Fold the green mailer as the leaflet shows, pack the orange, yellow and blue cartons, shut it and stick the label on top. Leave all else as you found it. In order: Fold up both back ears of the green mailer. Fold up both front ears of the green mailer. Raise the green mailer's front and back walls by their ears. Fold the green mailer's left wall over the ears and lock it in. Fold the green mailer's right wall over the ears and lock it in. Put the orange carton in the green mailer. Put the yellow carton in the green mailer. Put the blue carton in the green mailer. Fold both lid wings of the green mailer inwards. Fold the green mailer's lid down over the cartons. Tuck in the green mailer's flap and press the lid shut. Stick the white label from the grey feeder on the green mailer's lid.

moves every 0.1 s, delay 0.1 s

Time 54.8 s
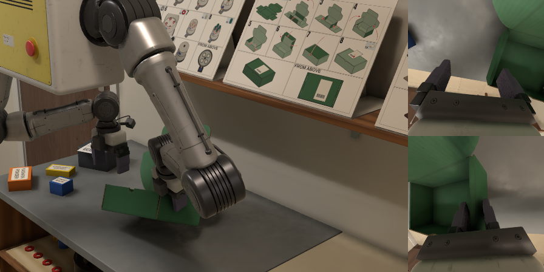C519 R484677628507595532568519429028e507622537 L435673679503600499574497433094e354639671

R514489478507496517500
R515489479507497517500
R514489478507497518500
R514488478507497518500
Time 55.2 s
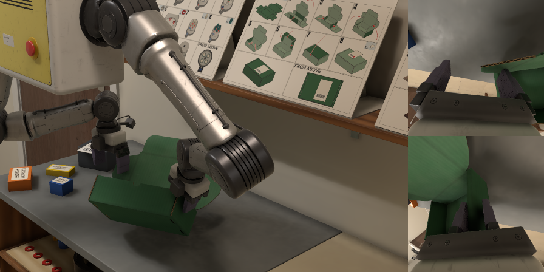C519 R490673619482590540563542435025e519605526 L435673679503600499574497433094e354639671

R514487480507497518500
R514488482508498516500
R509491489507500511500
hold
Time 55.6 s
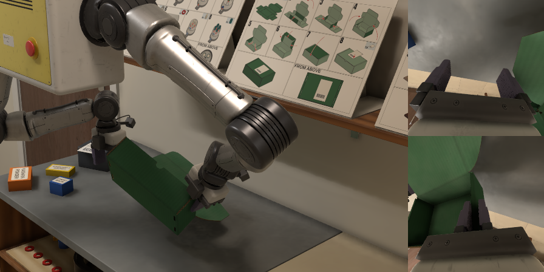C519 R496668611461580545555560442009e527589521 L436673679503600499574497433094e353639671

hold
R499500501501500501500
R500500501501500501500
R500500500
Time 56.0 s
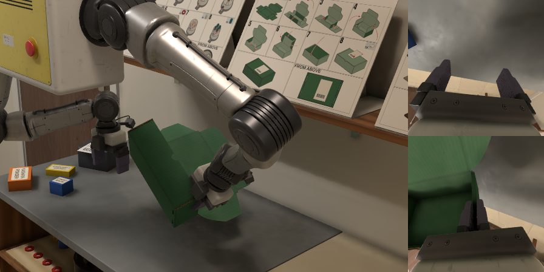C519 R497668609458577548552564443008e528586521 L435673680503600500574498433094e354639671

hold
hold
L490502506500496500500
R499500501500500499500 L478504513500492500500
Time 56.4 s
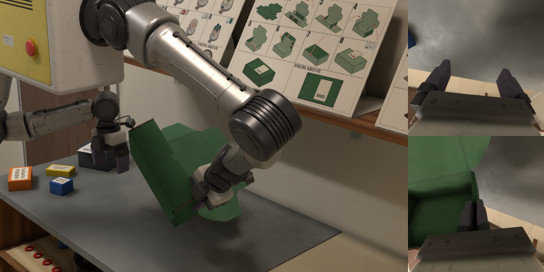C519 R497668609457577548551564443008e528586521 L435673679503600500574498433094e354639671

R495504507500501494500 L467506520500489501500
R492508514501503487500e487522500 L462507525500488501500
R491510518502504483500e479530499 L459507527500486500500
R491509518502505483500 L456507527500486500500
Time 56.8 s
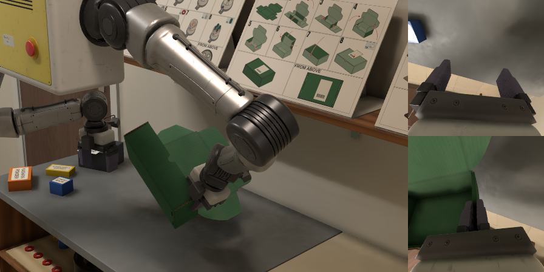C519 R496669612465580549556559442008e525590521 L424675687502600500583498444094e343635671

R492509518502505482500 L455508527500485501500
R492509518502505482500 L456508528500485501500
R492509518501505482500 L456508528500485501500
R492508518501505482500 L456508528501486500500
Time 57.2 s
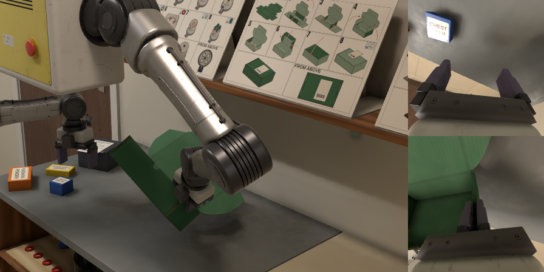C519 R492673620490585552566545439008e514605521 L406678698502600500593498463094e328626670

R492508518502505482500 L457508528501485500500
R491508517502505482500 L456508528500485501500
R491508517501505482500 L456507527500485501500
R492508517501505482500 L457507528500486501500
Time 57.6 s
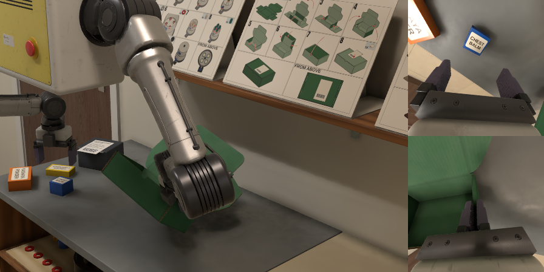C519 R489677627516583553570528435008e498619525 L387682710501600500599499484094e319618668

R492508517501504482500e463524517 L457508528500486501500
R491508517501504482500e465522518 L457508528500485500500
R491507518501505482500 L458507526501485500500
R490507516501504483500 L460507525501486501500
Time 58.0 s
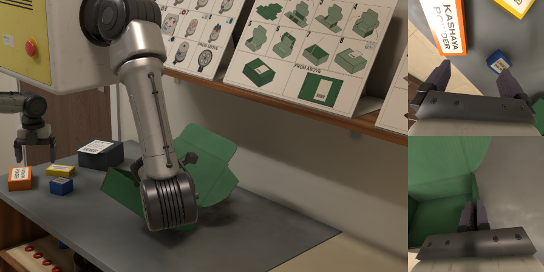C519 R486680634540575552571510430008e482629531 L369685721501600500600499505094e314613667

R493504510501503489500 L467506521500489501500
R498501504 L477504516500492500500e496495506
L488502508500496500500e497496504
hold
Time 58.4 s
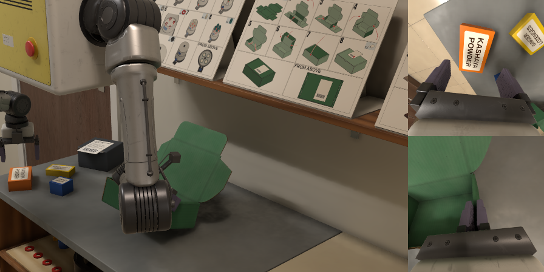C519 R483682639555567550568500427008e472634537 L355687730500600500598500521094e312611668

hold
hold
hold
R500506500502500499500
R500513500503501498500
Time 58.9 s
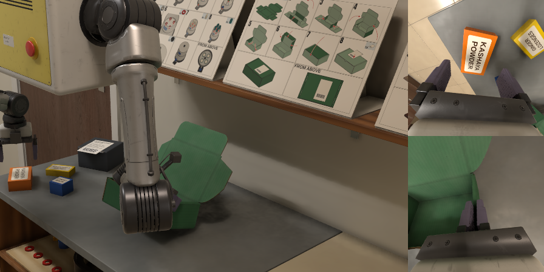C519 R483682638554567551568500427008e473634537 L354687731500600500597500522094e312610668

R497515498503501497500
R495512496
R493510494501500499500
R493512493
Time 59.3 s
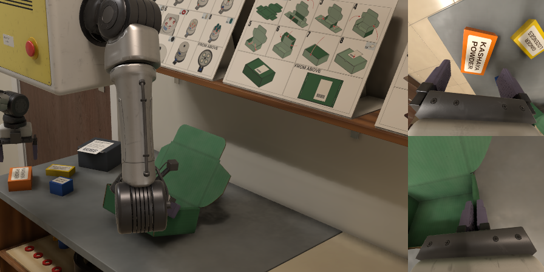C519 R482687638557563553567500426008e470634537 L354687731500600500597500522094e312610668

R492513492
R492513492
R494510494
R495508495497500503531
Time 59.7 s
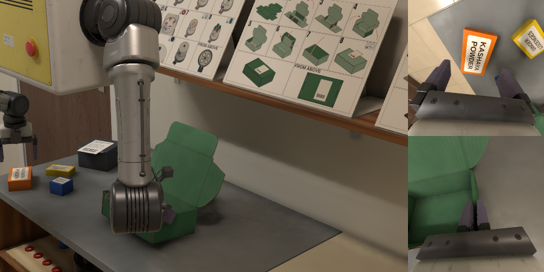C519 R480690636559561554567500426009e467634536 L354688731500600500597500522094e312610668

hold
hold
hold
hold
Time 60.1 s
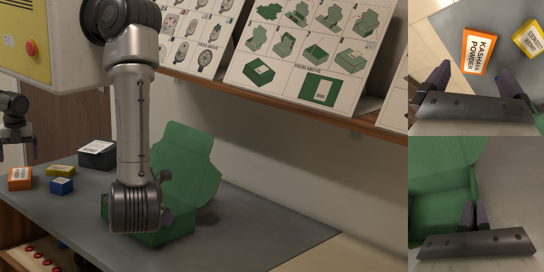C519 R479692635558561553568500426008e467634536 L354687731500600500597500522094e312610668

hold
hold
hold
hold
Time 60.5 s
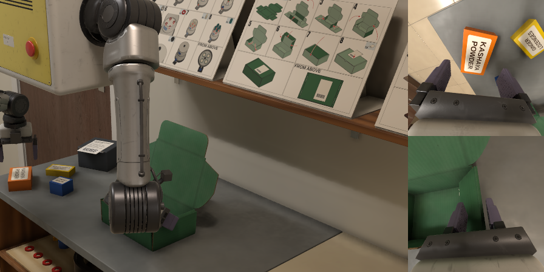C519 R479692635557563552568500426040e467634535 L354687731500600500597500522094e312610668

hold
R501503502495500505500e507501505
R501506504490499511504
R501508504487499514500
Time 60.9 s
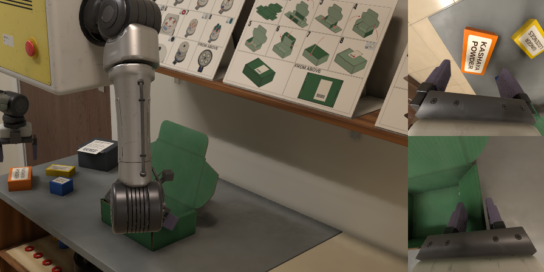C519 R478693635554568550568500426040e468634536 L354687731500600500597500522094e312610668

R501509503486500514500
R500509503486500514500
R501510505487500514500
R502512505487500514500
